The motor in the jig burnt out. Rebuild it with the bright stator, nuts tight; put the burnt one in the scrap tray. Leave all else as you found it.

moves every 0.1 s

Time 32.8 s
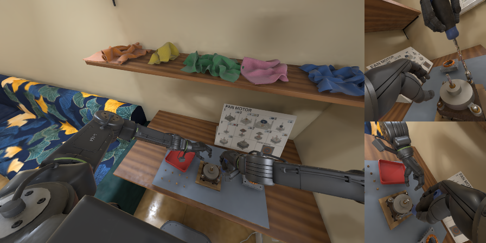C545 R543628307500600497485503599022t512521604i520555606m505556605r492536547l482535543e614565257 L530652331548586483414543473026t512480604i520441606m505442605r492466555l482467550e430581321

Rt502512498
R500499499501507499500
hold
hold
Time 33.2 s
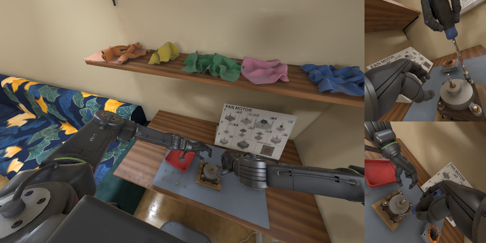C545 R544627308499600499508501600022t512521605i520555606m505556605r492536547l482535543e612566259 L530652331548586483414543473026t512480604i520441606m505442605r492466555l482467550e431581320

hold
R499501499
R499502499e499498502
R499504499
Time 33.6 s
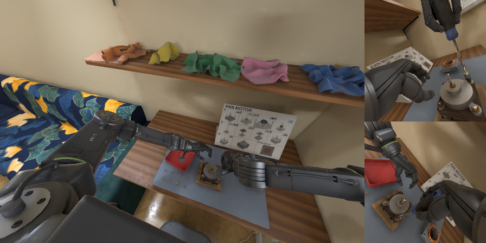C545 R543628307500600499508501600022t512521605i520555606m505556605r492536547l482535543e612566260 L530652331548586483414543473026t512480604i520441606m505442605r492466555l482467550e431581320

R500504499500499500500
R500503499500492500500
R500502499499482500500
R499502498499462500500e513484483
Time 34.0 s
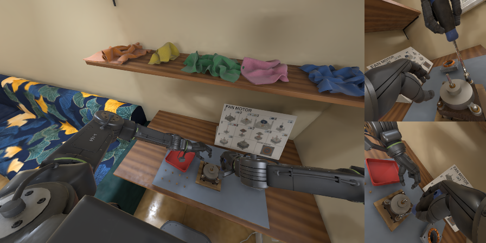C545 R543629308500600498496502600022t513521605i520555606m505555605r492536547l482535543e613565259 L530652331548586483414543473026t512480604i520441606m505442605r492466555l482467550e431581321

R499502498499444500500
R499502497499436501500e509462489 Le502500501
R499501497500436501500
R499501498500442502500
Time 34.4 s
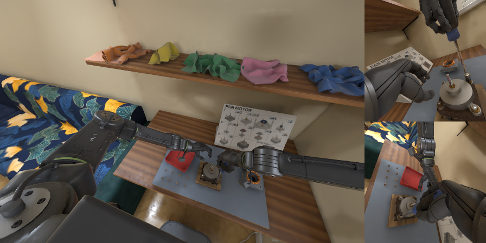C545 R543629307502600497434504575022t512522605i520555606m504556605r492536547l482535543e616555256 L530652331548586483414543473026t512480604i520441606m505442605r492466555l482467550e431581321

R500500501501449502500e485460518
R500497504501456501500e493493510
R500497502501459501500e500520503 L499499499
R499497499501455501500t500511497i498492498m501495498
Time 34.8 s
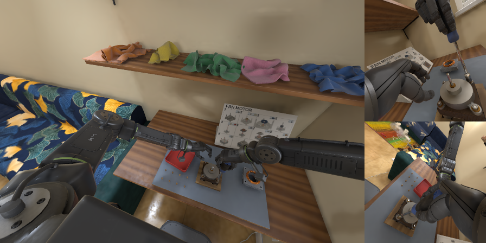C545 R543629307503600499406504533022t513521605i520555606m505556605r492536547l482535543e613548259 L530652331548586483414543473026t512480604i520441606m505442605r492466555l482467550e431581320

R499498496500443502500
R499498496500436502500
R498498497500439502500e478521528
R498497498500453501500
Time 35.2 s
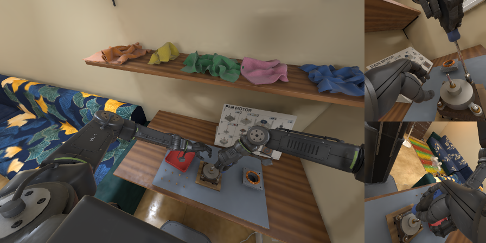C545 R543629306502600501405502468022t513521605i520555606m506556605r492536547l482535543e610559263 L530653331548586483414543473026t512480604i520441606m505442605r492466555l482467550e430581320

R498495499500475501500
R499493499500496500500
R500493499500513500500
R501496499500529499500e512491486
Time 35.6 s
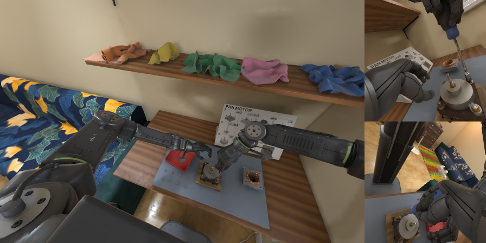C545 R543628306502600501407502463022t512521605i520555606m506556605r492536547l482535543e608559266 L530652331548586483414543473026t512480604i520441606m505442605r492466555l482467550e431581320

R501498500500547499500e518485478
R500499501500559500500
R500498500501560501500
R500498499501556501500
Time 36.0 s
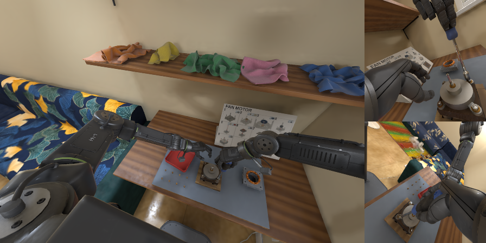C545 R543628307503600499403503523022t512521605i520555606m506556605r492536547l482535543e613553259 L530652331548586483414543473026t512480604i520441606m505442605r492466555l482467550e430581320

R499498498501552501500e506483489
R498498498500552502500
R498498499501553502500
R499498501501559501500
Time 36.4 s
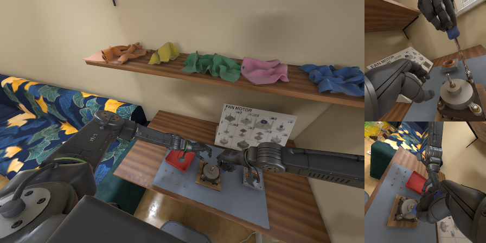C545 R543628306502600497431504572022t512521605i520555606m506556605r492536547l482535543e616552255 L530652331548586483414543473026t512480604i520441606m505442605r492466555l482467550e431581320

R501498502502566500500
R502497503503566500500
R501497502503558500500e486527519
R500497501503542500500e486514520
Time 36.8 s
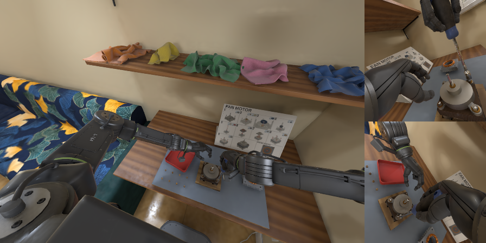C545 R543628307499600498493502600022t512521605i520555606m506556605r492536547l482535543e615564256 L530652331548586483414543473026t512480604i520441606m505442605r492466555l482467550e431581321

R500498500502524500500
R500499499
hold
hold
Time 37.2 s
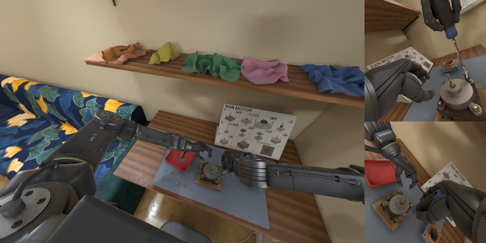C545 R544627308499600499507501600022t512521605i520555606m506556605r492536547l482535543e612565259 L530652331548586483414543473026t512480604i520441606m505442605r492466555l482467550e431581320

hold
R499501499499500500500
R499503498
R499504498
R500505498500499500500
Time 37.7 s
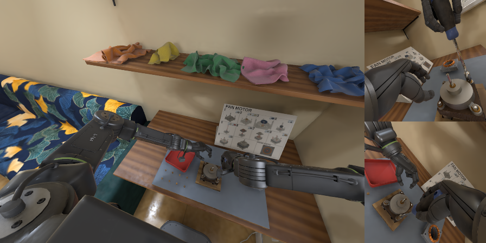C545 R543628307499600498507502600022t512521605i520555606m506556605r492536547l482535543e612566260 L530652331548586483414543473026t512480604i520441606m505442605r492466555l482467550e431581320

R500503499500493500500
R500502499500482500500t500512497i500494498m500496499e507492491
R499502498499462500500
R499502498499444500500e513469484
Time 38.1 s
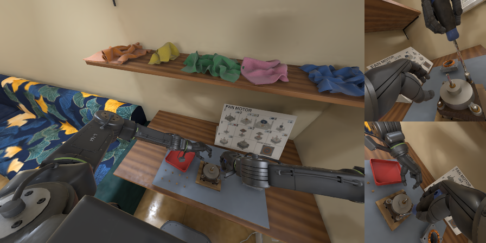C545 R543629307500600498490502599022t512521605i520555605m506556605r492536547l482535543e614564258 L530652331548586483414543473026t512480604i520441606m505442605r492466555l482467550e431581321

R499502498500436500500
R499501498500437501500
R499501498500442502500
R501501500500449502500e485462518
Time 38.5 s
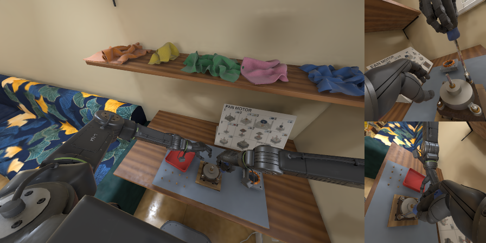C545 R542629306502600497428504569021t511522604i521554605m506557605r492536547l482535543e615550257 L530652331548586483414543473026t512480604i520441606m505442605r492466555l482467550e431581321

R501501503501456501500e493495510
R501500502501459501500
R499501499500455501500
R500500497500443502500
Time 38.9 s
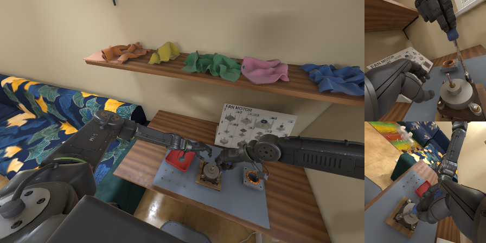C545 R543629307504600498404504527022t512521604i521554605m506557605r492536547l482535543e613550259 L530652331548586483414543473026t512480604i520441606m505442605r492466555l482467550e431581321

R499500497500436502500
R498500497500438502500e478523528
R498499498499452502500
R498497498499474501500
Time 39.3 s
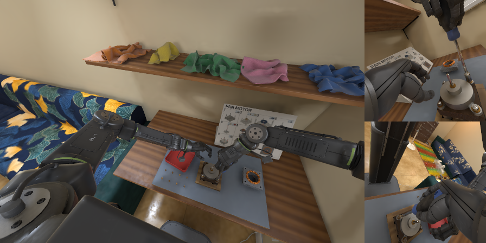C545 R543629306503600500407503463022t512521604i521554605m506556605r492536547l482535543e608559266 L530652331548586483414543473026t512480604i520441606m505442605r492466555l482467550e431581320

R499495498500496501500t502511497m499495498
R499495498500513500500
R500495499500529500500e512493486
R500497500500547500500e518488477
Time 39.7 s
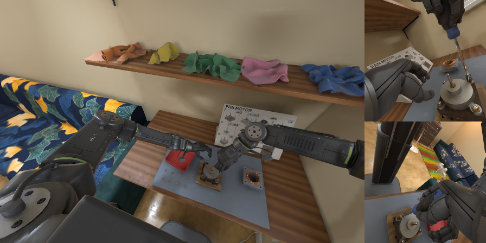C545 R543628306503600500406503467022t512521604i521554605m505556605r492536547l482535543e609558265 L530652331548586483414543473026t512480604i520441606m505442605r492466555l482467550e431581320

R501498501500559500500e519479474
R500499500501561501500
R500499500501557501500
R499498499501553502500e507484488
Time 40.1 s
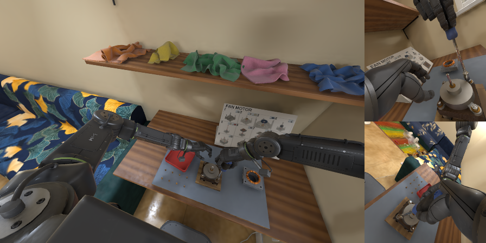C545 R543627307504600498405504531022t512521604i521554605m505556605r492536547l482535543e613549258 L530652331548586483414543473026t512480604i520441606m505442605r492466555l482467550e430581321

R498498498500552502500
R498498498500554502500
R500498500501560501500
R501498502502568500500
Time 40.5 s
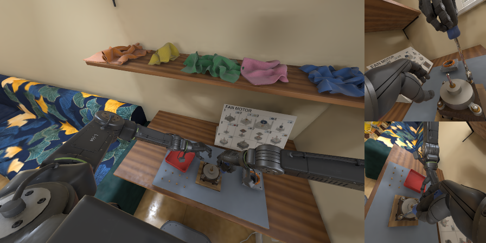C545 R543629306501600495438504579022t513521604i521554605m505556605r492536547l482535543e616555254 L530653331548586483414543473026t512480604i520441606m505442605r492466555l482467550e431581320

R502497503503566500500
R501497503503557500500e486527519
R501497502503540500500e486511520
R500499500502523499500
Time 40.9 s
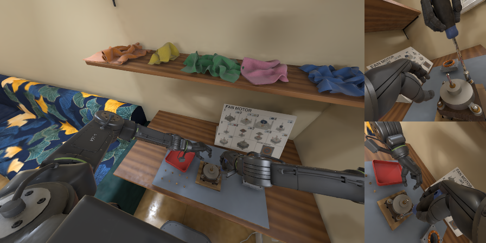C545 R543628307498600498499502600022t513521604i521554605m505556605r492536547l482535543e614565258 L530653331548586483414543473026t512480604i520441606m505442605r492466555l482467550e431581320

hold
R501500498500503499500
hold
R500499499
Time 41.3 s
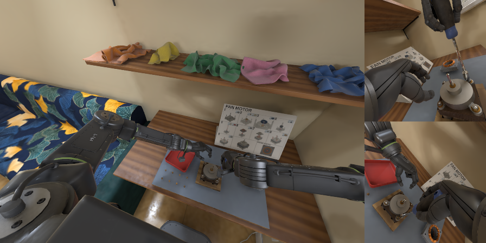C545 R543628307498600498508502600022t513521604i521554605m505556605r492536547l482535543e612565260 L530652331548586483414543473026t512480604i520441606m505442605r492466555l482467550e431581320

hold
R499499499
R499501499499500500500
R499503499499500501500
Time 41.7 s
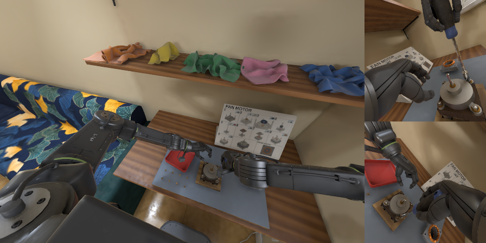C545 R543628307499600498507502600022t513521604i521554605m505556605r492536547l482535543e612565260 L530652331548586483414543473026t512480604i520441606m505442605r492466555l482467550e431581320

R499504499
R499504499499498501500
R499503499500492500500
R499501499500480500500
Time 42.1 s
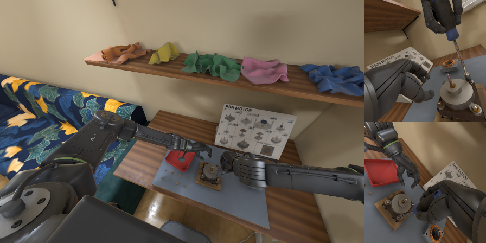C545 R543629307498600497505503600022t513521604i521554605m505556605r492536547l482535543e612565259 L530652331548586483414543473026t512480604i520441606m505442605r492466555l482467550e431581320

R499502498499460500500
R499502498499443500500e512471485
R500501498500437501500
R500501498500439501500
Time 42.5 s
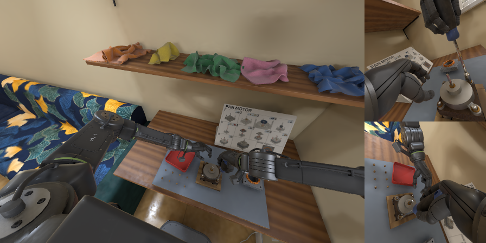C545 R543629307501600495454505589021t513522604i521555605m505556605r492536547l482535543e616558256 L530652331548586483414543473026t512480604i520441606m505442605r492466555l482467550e431581321

R500501499500443502500t500510498i498493498
R501501501501448501500e489472515
R501501502501452501500e495506508
R501501501501453501500
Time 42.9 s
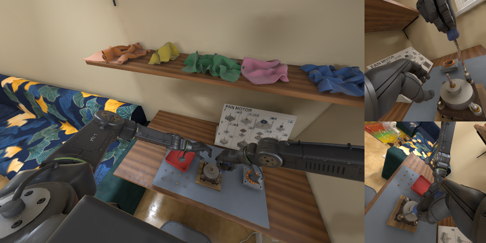C545 R543629307504600497412505547022t513521604i520554605m505556605r492536547l482535543e614548259 L530652331549586483414543473026t512480604i520441606m505442605r492466555l482467550e431581321

R500501498500445501500
R500501497499435501500
R499501497499435502500e479525527
R498500498499442502500
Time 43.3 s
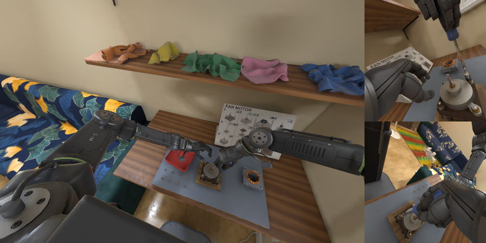C545 R543629307505600499401505484021t513522604i520555605m505556605r492536547l482535543e610558264 L530652331548586483414543473026t512480604i520441606m505442605r492466555l482467550e431581321

R498498498
R499496498500485501500
R500495498500506500500
R500495499500520500500e509495490
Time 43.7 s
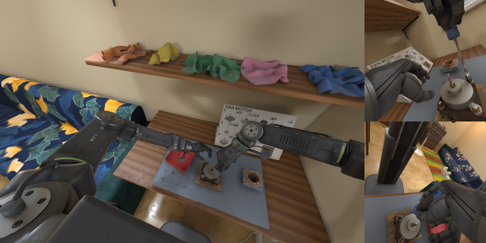C545 R543629306504600499410503457022t512521604i520554605m505556605r492536547l482535543e607560266 L530653331548586483414543473026t512480604i520441606m505442605r492466555l482467550e431581320

R500497500501538500500e516490481
R500498500501554500500
R500498500500561500500e518479475
R500498500500559501500
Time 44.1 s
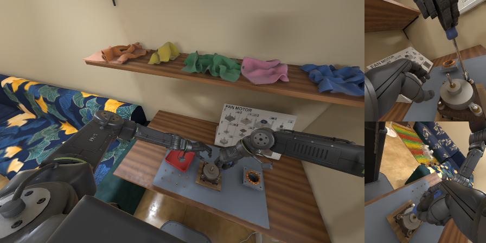C545 R543628307505600498400505507022t512521604i520554605m505556605r492536547l482535543e613555260 L530652331548586483414543473026t512480604i520441606m505442605r492466555l482467550e430581320

R499498500501554501500e501465494
R498498499501550501500
R497498498500548502500
R498498498500548502500
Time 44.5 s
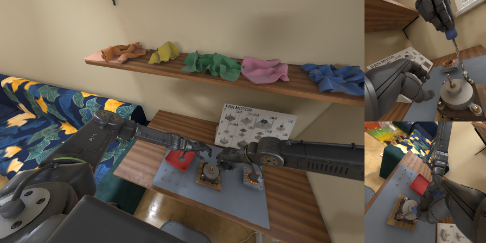C545 R543627307503600496421505561022t512521604i520554605m505556605r492536547l482535543e614547257 L530652331548586483414543473026t512480604i520441606m505442605r492466555l482467550e431581320

R500498500501554501500
R501498501502563500500
R501498502502564500500e493535511
R501498502503557500500
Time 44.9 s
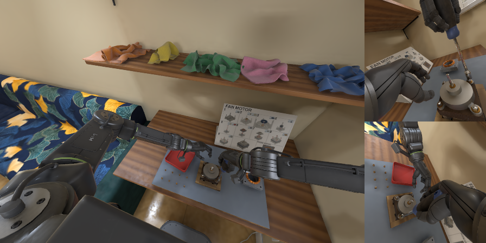C545 R543627307499600494472505596022t512521604i520554605m505556605r492536547l482535543e615558256 L530652331548586483414543473026t512480604i520441606m505442605r492466555l482467550e430581321

R500498501502540500500
R500499500502523500500
hold
hold
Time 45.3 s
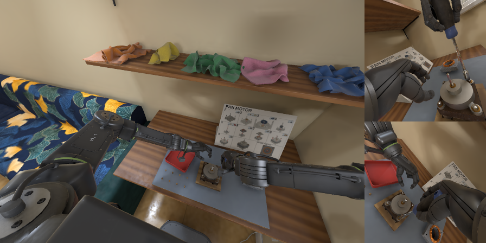C545 R543628307497600497507503600022t512521604i520554605m505556605r492536547l482535543e612563260 L530652331548586483414543473026t512480604i520441606m505442605r492466555l482467550e431581320

hold
hold
R499501498499500500500
R499502498499500501500
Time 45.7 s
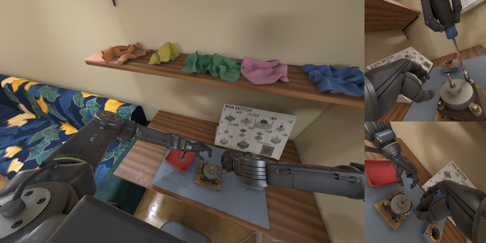C545 R543628307497600497508503600022t512521604i520554605m505556605r492536547l482535543e612564260 L530652331548586483414543473026t512480604i520441606m505442605r492466555l482467550e431581320

R499504498
R500504498500498501500
R500503498500492500500
R500502499500482500500
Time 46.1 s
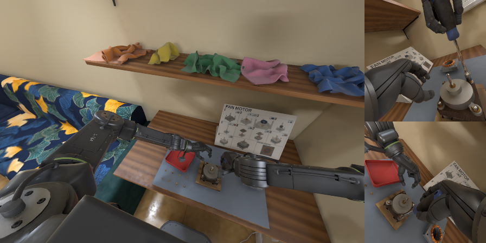C545 R543629307496600496503504600021t512521604i520554605m505556605r492536547l482535543e612564259 L530652331548586483414543473026t512480604i520441606m505442605r492466555l482467550e431581320

R499502498499462500500e511482486
R499502498499444500500
R499501497500437500500e506461493 Le502500501
R500501498500440501500t499510498m501494498
